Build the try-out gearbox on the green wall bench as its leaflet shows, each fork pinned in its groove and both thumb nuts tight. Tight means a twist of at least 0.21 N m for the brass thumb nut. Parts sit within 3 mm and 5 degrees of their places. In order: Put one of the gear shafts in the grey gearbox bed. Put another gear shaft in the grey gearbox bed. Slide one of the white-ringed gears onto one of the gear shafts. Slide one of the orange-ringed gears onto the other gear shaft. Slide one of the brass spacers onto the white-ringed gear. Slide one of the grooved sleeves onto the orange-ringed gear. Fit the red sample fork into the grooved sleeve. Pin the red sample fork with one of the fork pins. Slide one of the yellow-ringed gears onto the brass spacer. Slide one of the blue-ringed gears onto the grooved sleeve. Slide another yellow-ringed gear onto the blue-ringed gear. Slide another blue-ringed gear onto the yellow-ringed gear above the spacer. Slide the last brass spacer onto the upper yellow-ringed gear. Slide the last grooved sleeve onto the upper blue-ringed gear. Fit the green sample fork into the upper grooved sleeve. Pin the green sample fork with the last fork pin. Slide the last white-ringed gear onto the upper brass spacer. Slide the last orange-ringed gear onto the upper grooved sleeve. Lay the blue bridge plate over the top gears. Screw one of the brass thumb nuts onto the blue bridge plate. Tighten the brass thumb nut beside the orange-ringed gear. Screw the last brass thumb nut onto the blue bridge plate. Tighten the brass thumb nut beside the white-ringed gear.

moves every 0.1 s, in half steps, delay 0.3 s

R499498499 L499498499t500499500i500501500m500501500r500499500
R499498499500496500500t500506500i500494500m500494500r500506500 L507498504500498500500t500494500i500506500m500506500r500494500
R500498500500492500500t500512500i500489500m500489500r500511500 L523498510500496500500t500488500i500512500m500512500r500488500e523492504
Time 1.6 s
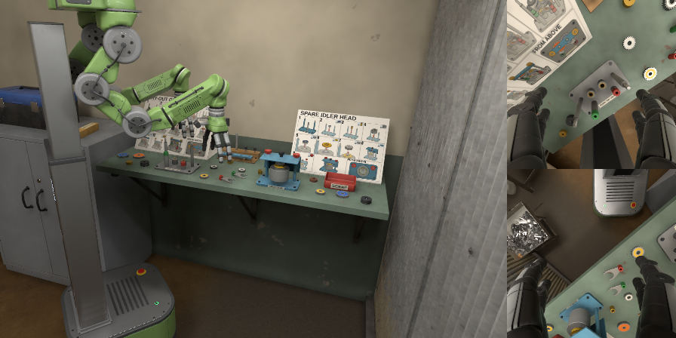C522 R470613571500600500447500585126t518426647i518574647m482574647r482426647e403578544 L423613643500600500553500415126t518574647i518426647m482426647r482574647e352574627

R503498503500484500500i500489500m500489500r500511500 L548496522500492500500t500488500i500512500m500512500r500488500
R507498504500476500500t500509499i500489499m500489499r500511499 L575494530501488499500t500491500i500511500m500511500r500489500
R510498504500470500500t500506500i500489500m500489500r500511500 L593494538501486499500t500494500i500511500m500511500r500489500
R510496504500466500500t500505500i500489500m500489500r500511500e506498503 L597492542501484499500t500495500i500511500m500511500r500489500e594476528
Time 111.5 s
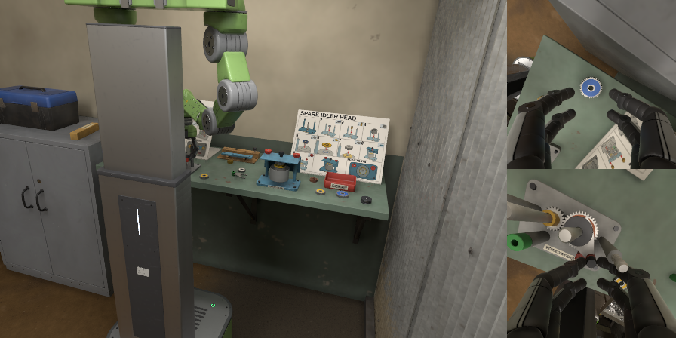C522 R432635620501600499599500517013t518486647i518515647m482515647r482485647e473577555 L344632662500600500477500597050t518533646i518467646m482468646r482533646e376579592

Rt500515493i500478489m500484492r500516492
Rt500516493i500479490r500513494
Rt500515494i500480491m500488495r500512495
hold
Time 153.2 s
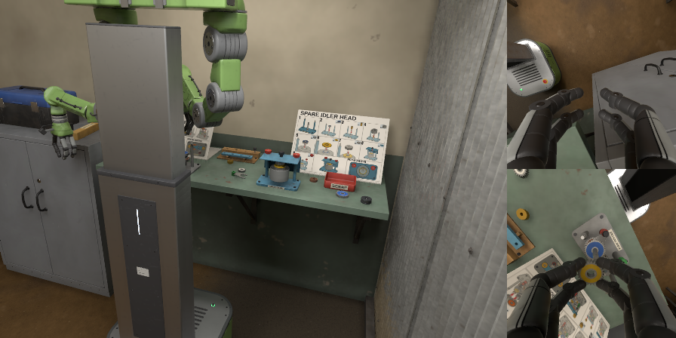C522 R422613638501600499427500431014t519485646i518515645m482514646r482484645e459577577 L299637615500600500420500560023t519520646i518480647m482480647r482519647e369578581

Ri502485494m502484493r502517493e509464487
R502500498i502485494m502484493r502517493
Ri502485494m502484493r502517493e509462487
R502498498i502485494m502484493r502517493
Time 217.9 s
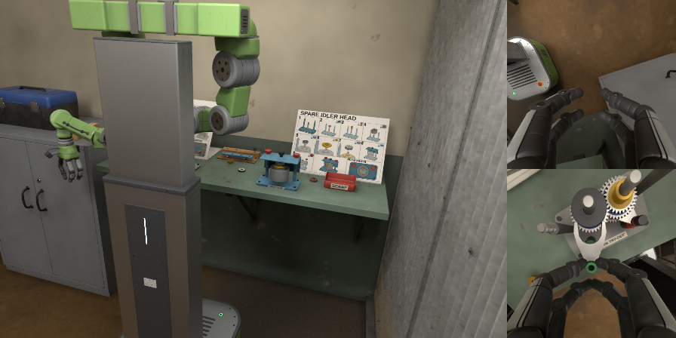C522 R400630621502600503574501433008t518488646i518512646m482505645r482495645e454580566 L309658602500600500420500560023t519520646i518480647m482480647r482519647e378600567

R497496492
R490494485
R488494483
R490494485
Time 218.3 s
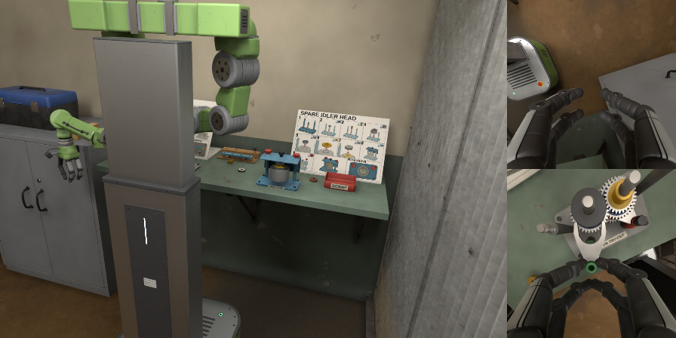C522 R400630621502600503574501433008t518488646i518512646m482505645r482495645e454580566 L309658601500600500420500560023t519520646i518480647m482480647r482519647e378600567

R495494491
R497496494
R500498496
hold
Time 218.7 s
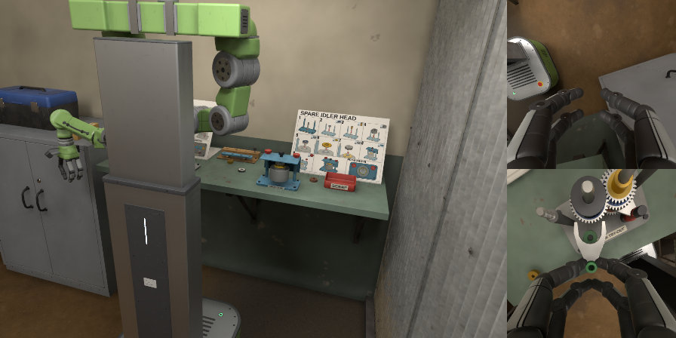C522 R398629619502600503574501433008t518488646i518512646m482505645r482495645e453579565 L309658602500600500420500560023t519520646i518480647m482480647r482519647e378600567

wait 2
R500502498
R502508498498500498500
R504506502
R507500505
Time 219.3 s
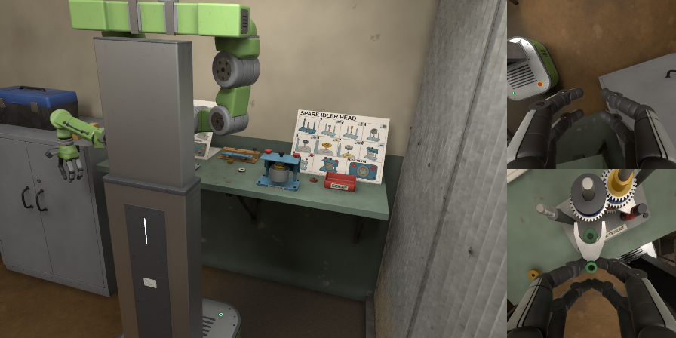C522 R397629618502600503574501433008t518488646i518512646m482505645r482495645e453579565 L309658602500600500420500560023t519520646i518480647m482480647r482519647e378600567

R509496507
R511498509
R511498509
R509498507
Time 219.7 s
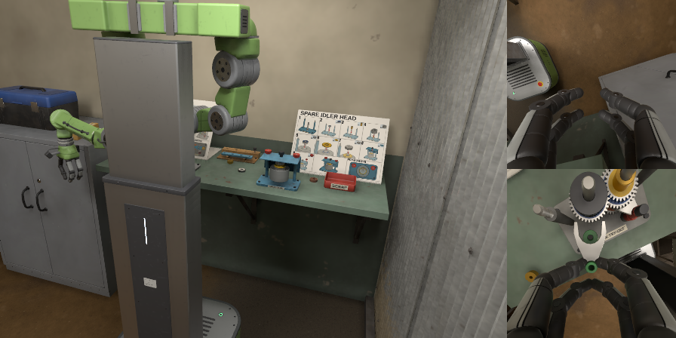C522 R398631619503600502574499433008t518488646i518512646m482505645r482495645e452579566 L309658602500600500420500560023t519520646i518480647m482480647r482519647e378600567

R506498503
hold
hold
hold
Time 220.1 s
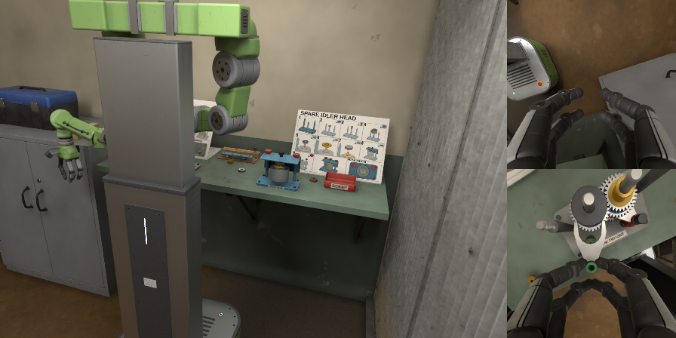C522 R400631621503600502574499433008t518488646i518512646m482505645r482495645e453579567 L309658602500600500420500560023t519520646i518480647m482480647r482519647e378600567

R504498502
R509498505
R511498509
R513498511
R513498511
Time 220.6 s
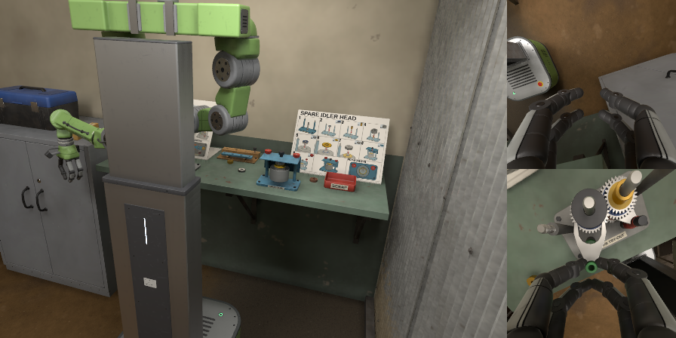C522 R400631622503600502574499433008t518488646i518512646m482505645r482495645e453579567 L309658602500600500420500560023t519520646i518480647m482480647r482519647e378600567

R513498509
R509498507
R506500503t500517492i500474487m500476486r500524486
Rt500506497i500491496m500491496r500509496
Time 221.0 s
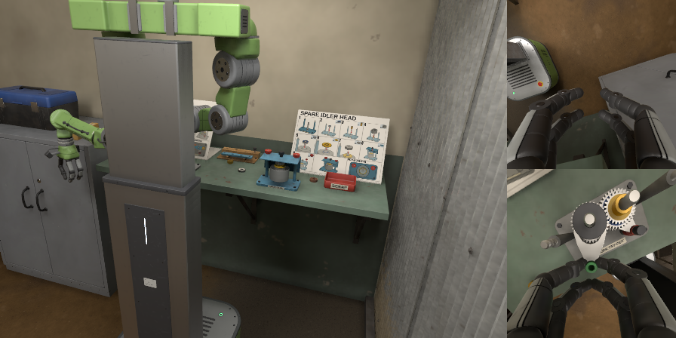C522 R403631624503600502574499433008t518488646i518512646m482505645r482495645e454579568 L309658602500600500420500560023t519520646i518480647m482480647r482519647e378600567

Rt500499500i500501500m500501500r500499500
Rt500499500i500501500m500501500r500499500
Rt500498500i500501500m500501500r500499500
Rt500498500i500502500m500502500r500498500
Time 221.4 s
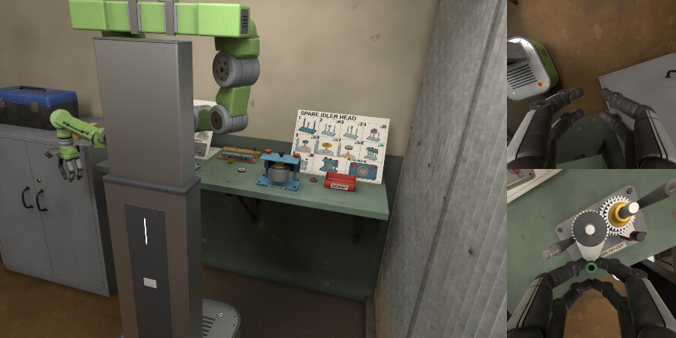C522 R404631626503600502574499433009t518487646i518513646m482506646r482495646e455579568 L309658602500600500420500560023t519520646i518480647m482480647r482519647e378600567

Rt500494500i500505500m500507500r500493500
Rt500494500i500506500m500510500r500490500
Rt500496500i500504500m500509500r500490500
Rt500500501i500501500
Rm500503500
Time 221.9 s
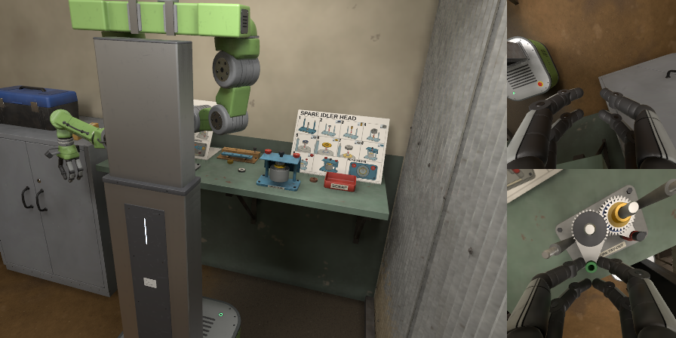C522 R404631626503600502574499433019t518482646i518517646m482511646r482490646e455579568 L309658602500600500420500560023t519520646i518480647m482480647r482519647e378600567

Rt500501500
Rr500499501
hold
hold
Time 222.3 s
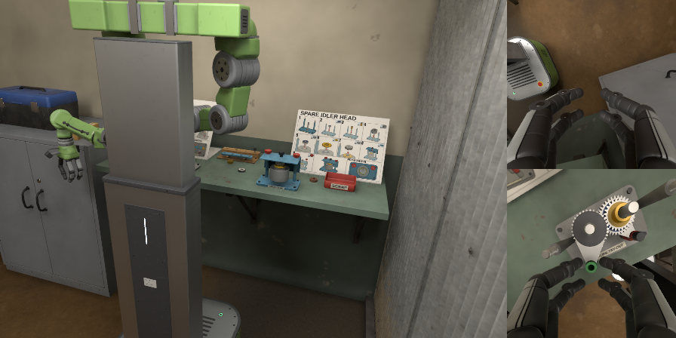C522 R404631626503600502574499433023t518481647i518519646m482518646r482482646e455579568 L309658602500600500420500560023t519520646i518480647m482480647r482519647e378600567

R502484498
R504464498t500499500i500501500m500502500r500499499
R514442500502500502500
R530432503
R559446509500502500500
R588466516
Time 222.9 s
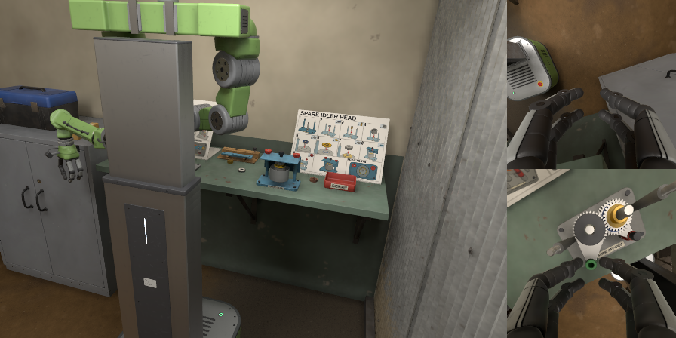C522 R404627626503600502574500433022t518481646i518519646m482519646r482481647e455577569 L309658602500600500420500560023t519520646i518480647m482480647r482519647e378600567

R603480521498502500500
R605486522
R604494527498502498500
R602500533498502498500
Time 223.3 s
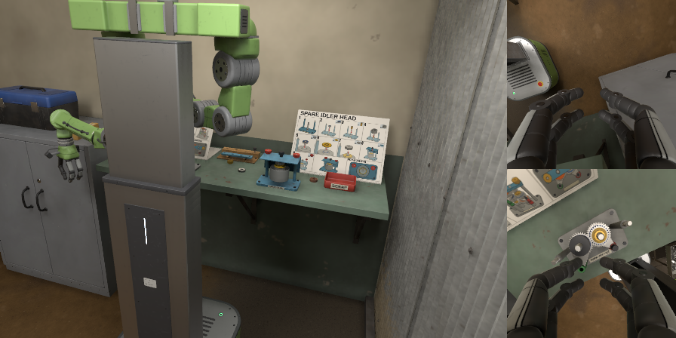C522 R419615629501600503573501432024t518480646i518520646m482520646r482480646e464573567 L309658602500600500420500560023t519520646i518480647m482480647r482519647e378600567

R599506539
R595512544500502498500
R592516548e529496525
R590520550500502500500e527496527
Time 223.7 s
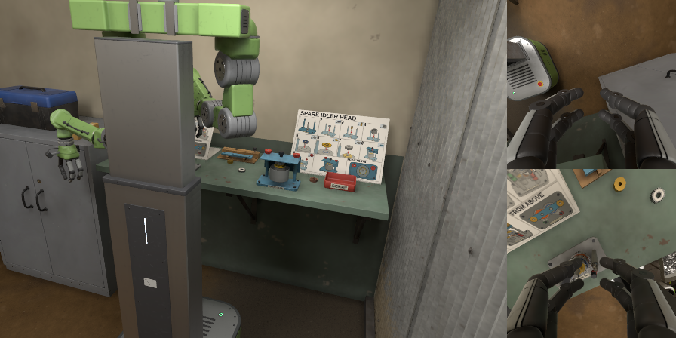C522 R438614634501600502572501431024t518480646i518520646m482520646r482480646e471573567 L309658602500600500420500560023t519520646i518480647m482480647r482519647e378600567

R588522551500502500500
R588522550500502500500
R586522551
R588522552502502500500
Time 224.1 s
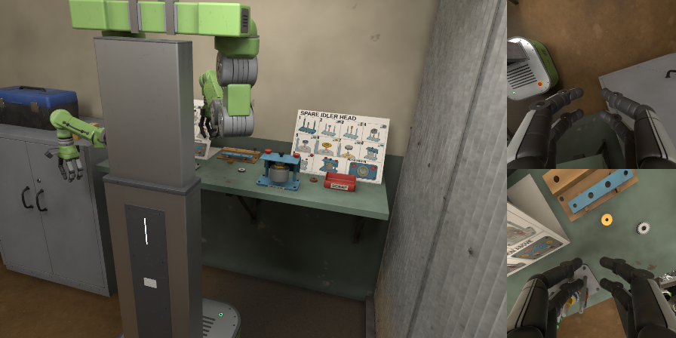C522 R458618645501600501572500430024t518480646i518520646m482520646r482480646e478572572 L309658602500600500420500560023t519520646i518480647m482480647r482519647e378600567

R588522552502504500500
R588522552
R586522553502502500500
R584520551
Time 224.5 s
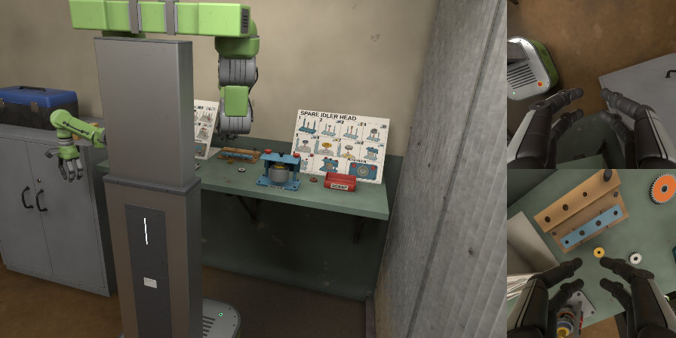C522 R480624658500600500570500429024t518480646i518520646m482520646r482480646e486571583 L309658602500600500420500560023t519520646i518480647m482480647r482519647e378600567

R575518544
R560516536502502500500
R536514520
R515512508
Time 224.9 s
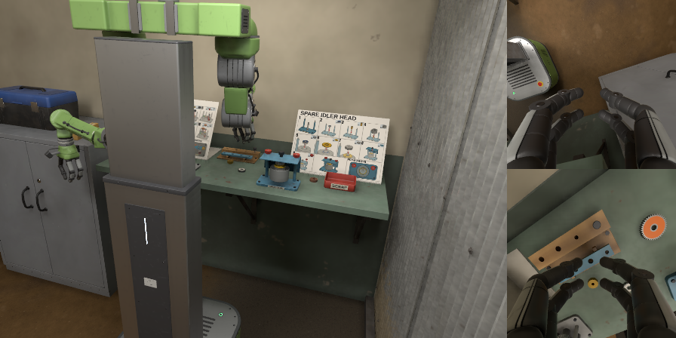C522 R499629670500600499569499428024t518480646i518520646m482520646r482480646e494568594 L309658602500600500420500560023t519520646i518480647m482480647r482519647e378600567

R504508502
R502502498
hold
R502502498
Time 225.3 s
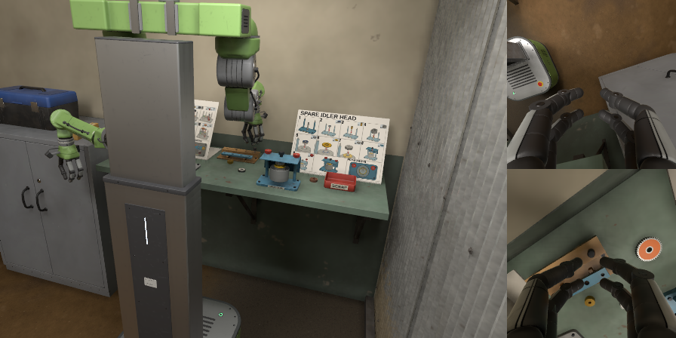C522 R505632674500600499569499427024t518480646i518520646m482520646r482480646e497566598 L310658602500600500420500560023t519520646i518480647m482480647r482519647e378600567

hold
hold
hold
hold
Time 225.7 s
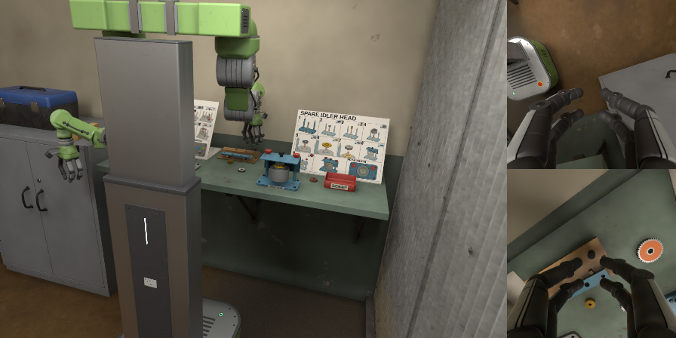C522 R506633674500600500569500427024t518480646i518520646m482520646r482480646e497567597 L309658602500600500420500560023t519520646i518480647m482480647r482519647e378600567

hold
R502508496
R502520496
R502528496
R502530496
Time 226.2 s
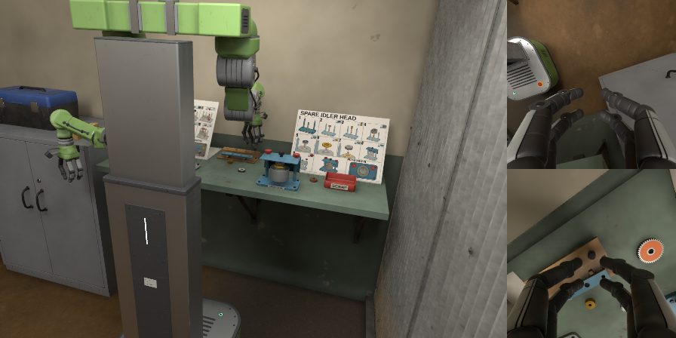C522 R506634674500600500569500427024t518480646i518520646m482520646r482480646e497567597 L309658602500600500420500560023t519520646i518480647m482480647r482519647e378600567

R502524496
R502514496t500502500i500498500m500498500r500501500
R500506498t500504500i500495500m500493500r500507500
R500504498t500504500m500491500r500509500
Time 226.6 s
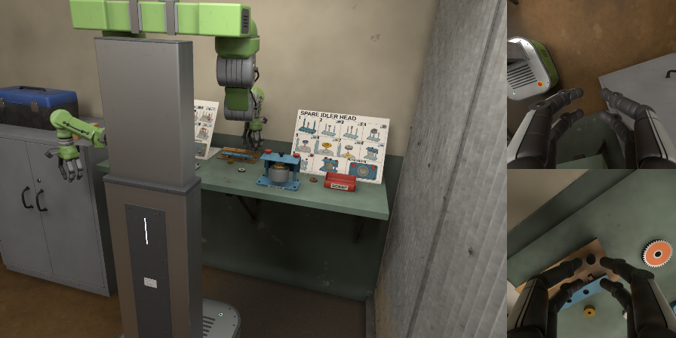C522 R506639674500600499569499427024t518480646i518520646m482520646r482480646e497569597 L309658602500600500420500560023t519520646i518480647m482480647r482519647e378600567

Rt500504500i500495500m500496500r500504500
Rt500504500i500495500m500496500r500504500
Rt500504500i500495500m500497500r500503500
Rt501500500i500499500m500499500r500500501
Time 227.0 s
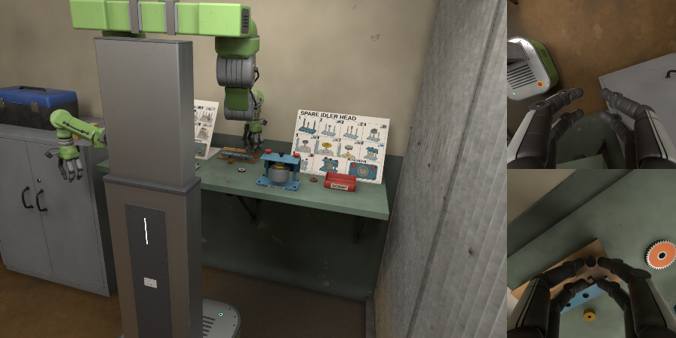C522 R506641674500600500569500427016t518484646i518516646m482514646r482486646e497570597 L309658602500600500420500560023t519520646i518480647m482480647r482519647e378600567

Rt500504498i500493497m500495498r500505498
Rt500508496i500487494m500489495r500510495
Rt500511495i500484492m500486493r500514493
Ri500485493m500489495
R502496496t500511496i500485494r500509496
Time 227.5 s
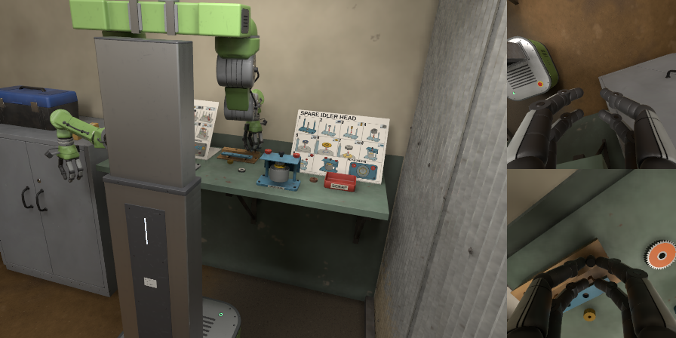C522 R506641674500600500569500427011t519486646i518513646m482510645r482489646e497570597 L309658602500600500420500560023t519520646i518480647m482480647r482519647e378600567

R502490496
R502480498
R502464498
R495450494
